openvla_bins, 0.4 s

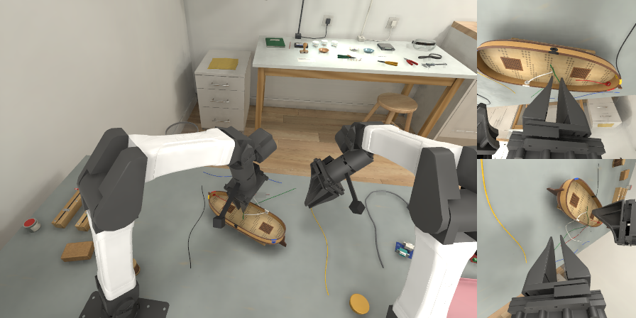R 198 124 674, -66 58 47, -74 -44 -51, 14. L 8 140 693, 16 56 81, -81 -40 43, 14. Camera 651, 0 -74 -68

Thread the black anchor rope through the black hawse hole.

128 128 128 128 128 128 48 129 110 113 131 131 126 48
